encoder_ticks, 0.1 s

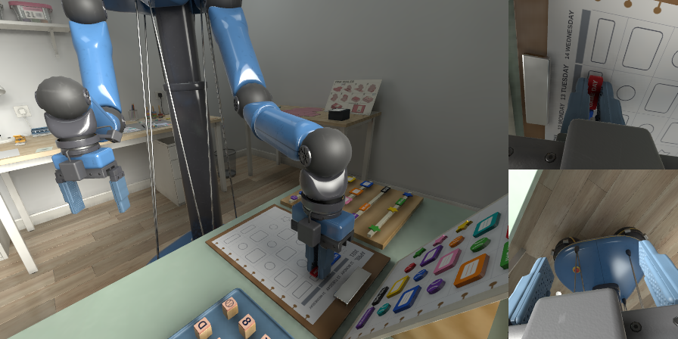R joints -24 19 94 0 -114 24, 500 -27 116, 0 0 -100, 0 -100 0, 94. L joints 23 33 55 0 -88 -68, 583 425 22, 0 0 -100, -71 -71 0, 13. Torso joints 653. Base. Camera 936 339 362, -93 -6 -37, -5 100 -5
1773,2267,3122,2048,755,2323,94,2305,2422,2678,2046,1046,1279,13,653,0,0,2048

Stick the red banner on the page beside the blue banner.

1773,2266,3122,2048,755,2323,94,2305,2424,2665,2046,1056,1279,23,653,0,0,2048
